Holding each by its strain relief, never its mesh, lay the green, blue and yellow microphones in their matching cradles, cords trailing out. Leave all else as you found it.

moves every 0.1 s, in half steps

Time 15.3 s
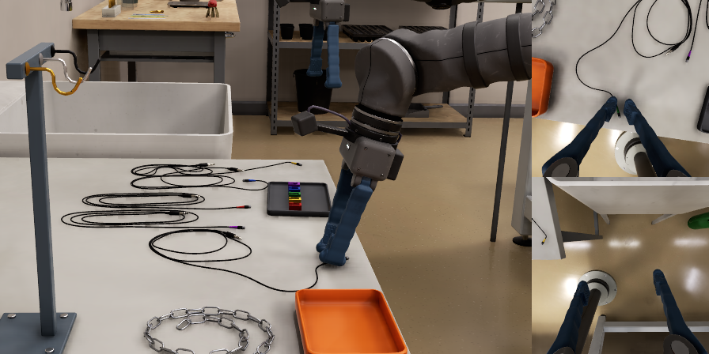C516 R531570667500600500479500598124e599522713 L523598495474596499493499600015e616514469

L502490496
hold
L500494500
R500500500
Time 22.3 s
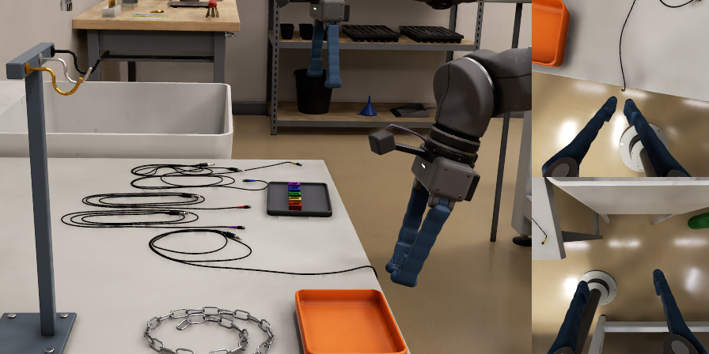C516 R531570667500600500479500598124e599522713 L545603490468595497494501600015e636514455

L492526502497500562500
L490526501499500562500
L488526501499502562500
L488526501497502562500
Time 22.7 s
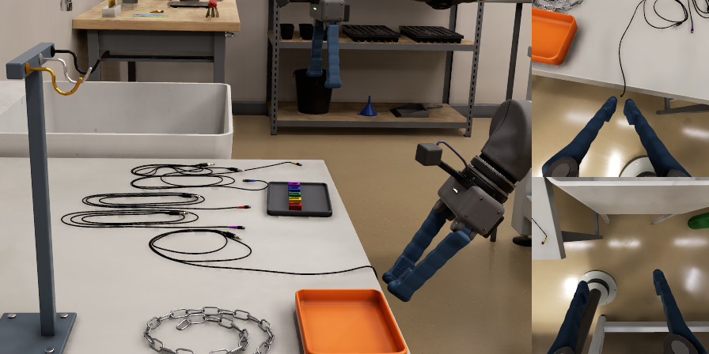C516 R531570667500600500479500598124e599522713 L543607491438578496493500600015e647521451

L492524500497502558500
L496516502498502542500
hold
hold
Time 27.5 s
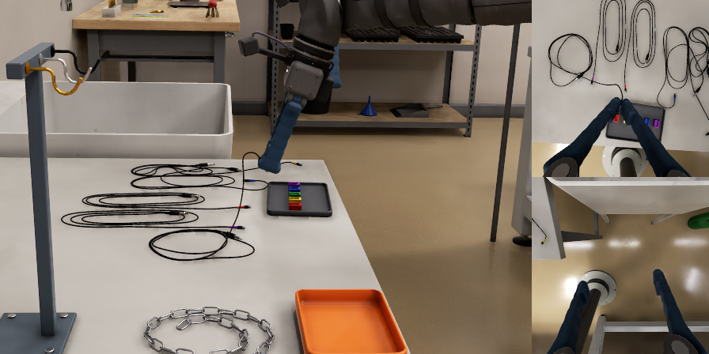C516 R531570667500600500479500598124e599522713 L503583545470595500502500600002e594510500

L551532565500500468500
L559534555500500464500e481504559
L558532547500500466500
L550528539500500470500
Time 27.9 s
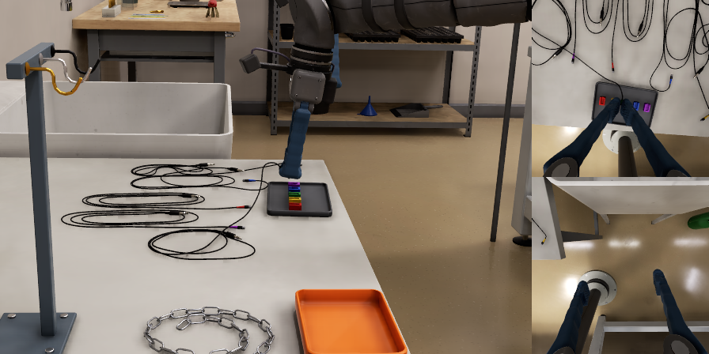C516 R531570667500600500479500598124e599522713 L512588554488599500502500600002e591511510

L533518526501500480500
L517510513
hold
L502500502500500498500
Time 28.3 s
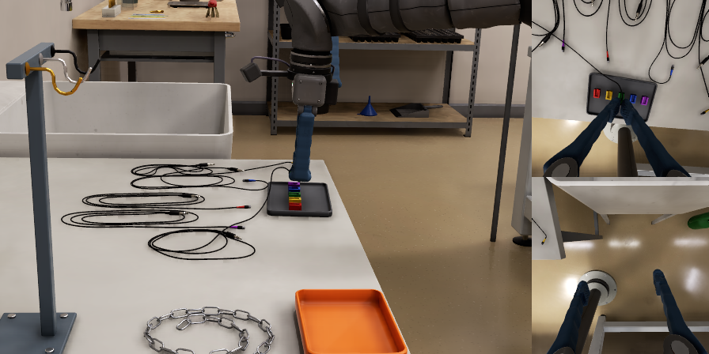C516 R531570667500600500479500598124e599522713 L515590556494600500502500600002e590512514

hold
hold
L500500500
L498506500500500496500
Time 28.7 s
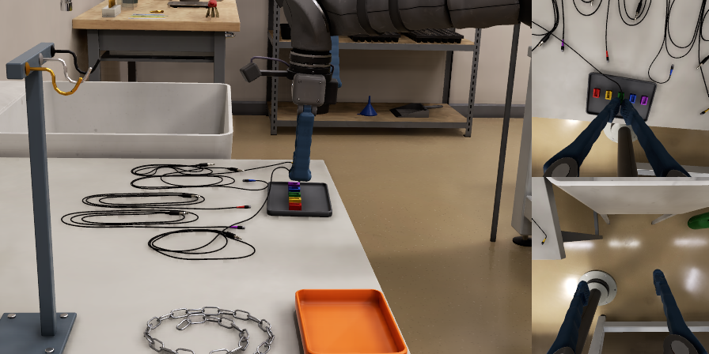C516 R531570667500600500479500598124e599522713 L515590556495600500502500600002e590512515

L494516500499500488500
L490522501499500482500
L490526501499498480500
L494522502499498486500
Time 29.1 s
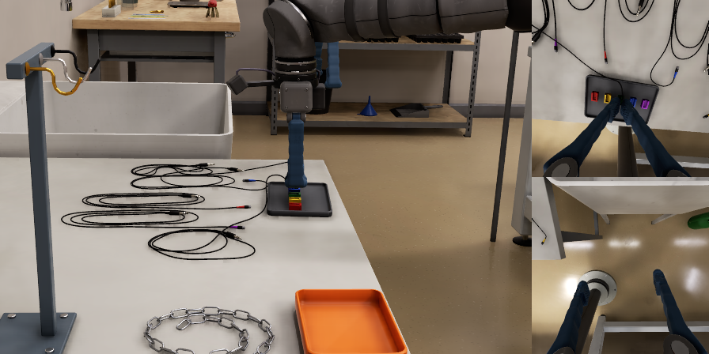C516 R531570667500600500479500598124e599522713 L513593556505600501501499600002e588514527

L500520500
L500514500
hold
hold
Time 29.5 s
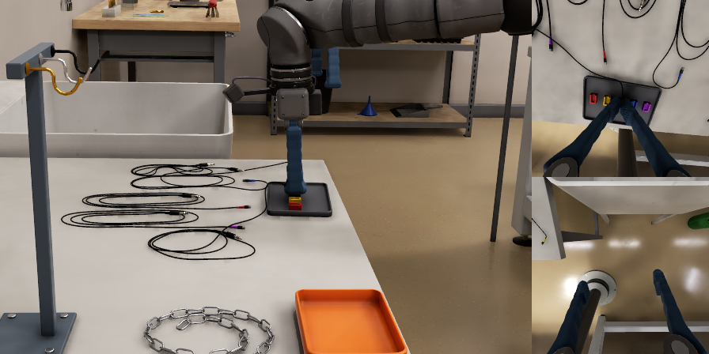C516 R531570667500600500479500598124e599522713 L514595556507600500501500600002e588516534

hold
hold
L500500500500500500510
L500500500500500500507
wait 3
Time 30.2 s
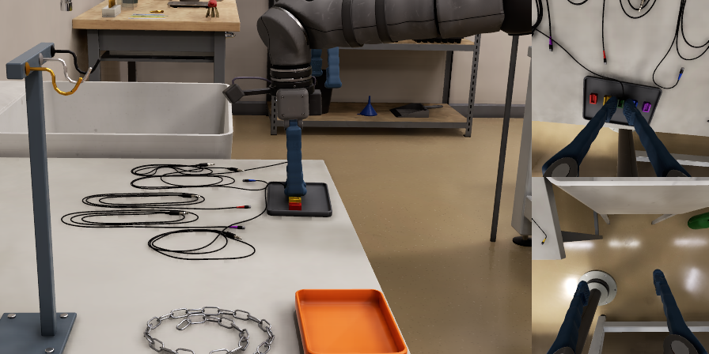C516 R531570667500600500479500598124e599522713 L513595556507600500501500600013e588516534

hold
L496494500500500504500
L494482500501500514500
L492476498501500524500
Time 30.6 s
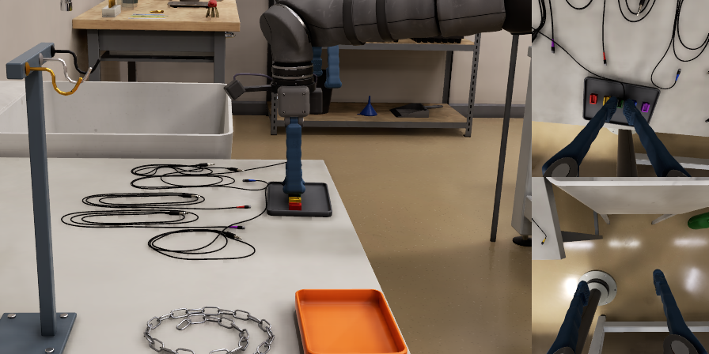C516 R531570667500600500479500598124e599522713 L513594556502600500501500600013e588515531

L492478498500500534500
L490484499500500538500
L486488501502500542500e519482405
L484492501502502542500e520486419
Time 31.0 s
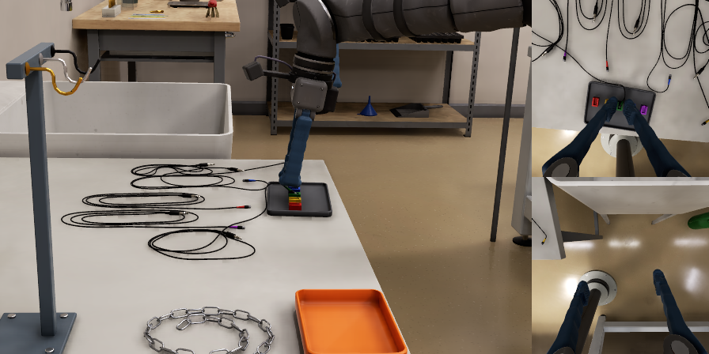C516 R531570667500600500479500598124e599522713 L510591556480598499500501600013e591512512

L482494501502502542500
L482494501502502542500
L482492501502500544500
L486494501502500538500
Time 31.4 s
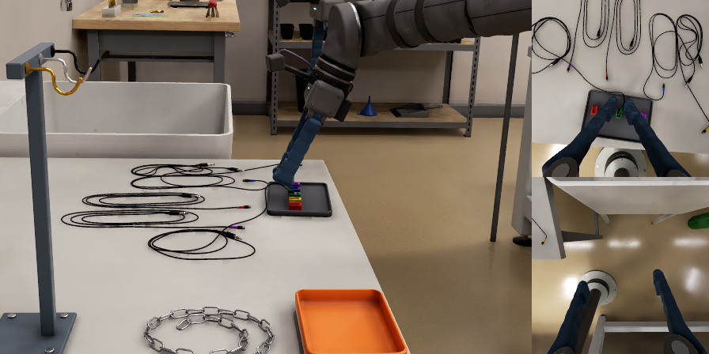C516 R531570667500600500479500598124e599522713 L508590556457590499501501600013e594511502

L492496504503500526500
hold
hold
hold
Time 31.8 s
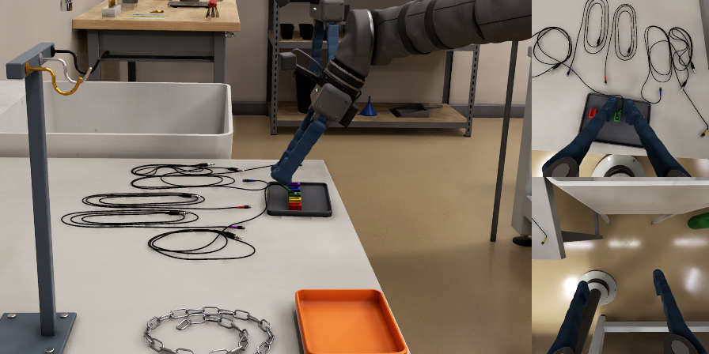C516 R531570667500600500479500598124e599522713 L507590557450587500501500600013e595512498

hold
L498500502500512506503
L498502506501522514503
L498504508503530520503
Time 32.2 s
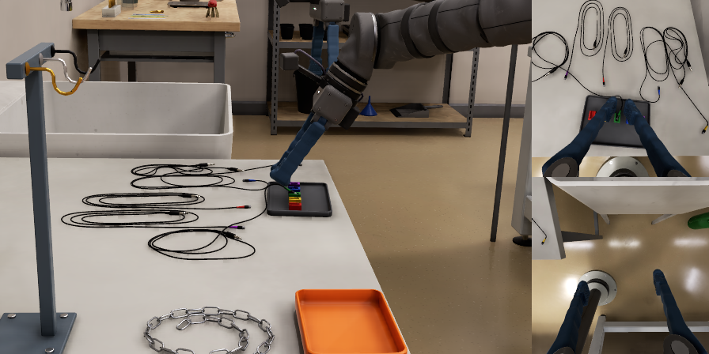C516 R531570667500600500479500598124e599522713 L507590557448585503506500600014e596513496

L500504508503534522500
L500504508505534522500
L500508508505534520500
L500512506503526516500
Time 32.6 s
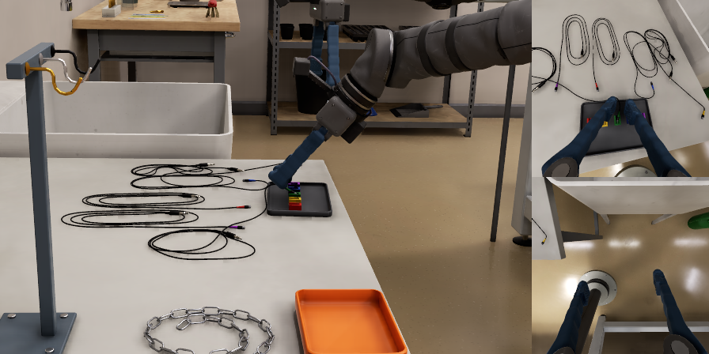C516 R531570667500600500479500598124e599522713 L506591558439577517526500596016e600517489

L502516504503516510500e513514483
L504514502e506508492
hold
L500504500
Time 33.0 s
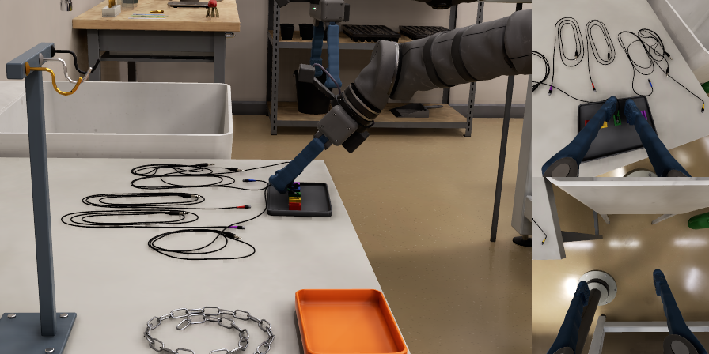C516 R531570667500600500479500598124e599522713 L507593559437575521531500595016e602518487

hold
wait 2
L502502498
hold
L502502496
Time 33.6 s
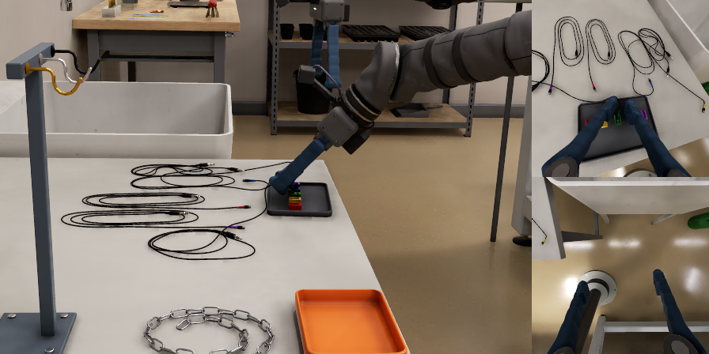C516 R531570667500600500479500598124e599522713 L507593559437575521531500595016e602519487

L500502498
L500502498500500500484
hold
L500500500
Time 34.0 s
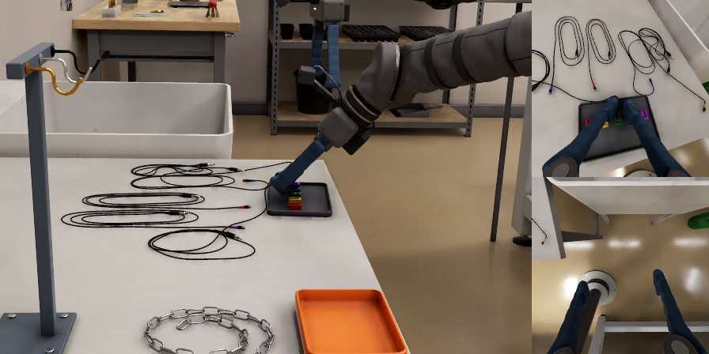C516 R531570667500600500479500598124e599522713 L507593558437575521531500595002e602519487

hold
hold
hold
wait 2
L498500498497494488500
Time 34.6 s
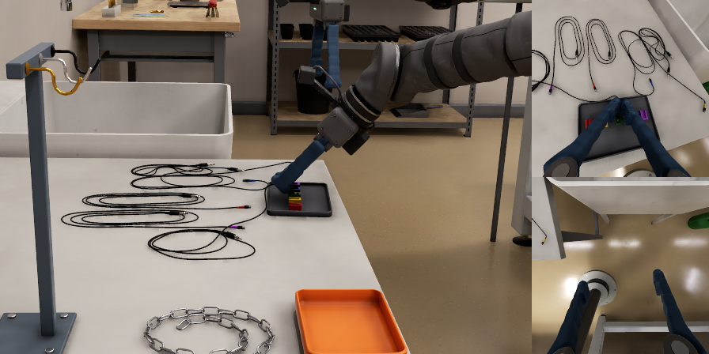C516 R531570667500600500479500598124e599522713 L507593558437575521531500595001e602519487

L498500496493486476500
L496502496490480467500
L498504496490476463500
L496504496492474464500
